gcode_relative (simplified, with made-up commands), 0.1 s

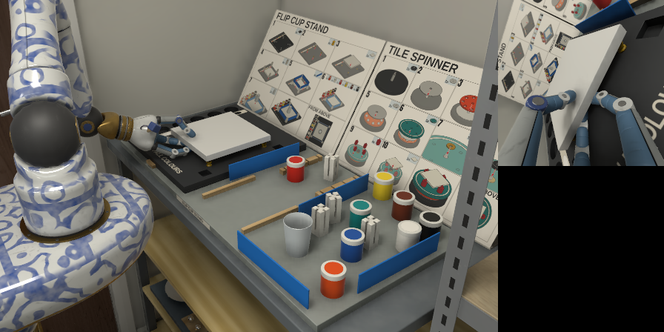R 426 219 62, 90 -24 -37, -37 7 -93, 19, tips 0 -17 146, 13 12 146, -15 12 146. Base. Camera -85 -847 644, 47 73 -49, 83 -56 -3

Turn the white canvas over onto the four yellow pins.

G91 G1 X0.0 Y0.0 Z0.0 A0.0 B0.0 C0.0 S28.9
M100 (thumb) 0.0 -6.5 0.0
M100 (index) 5.5 3.0 0.5
M100 (middle) -5.0 3.0 0.5
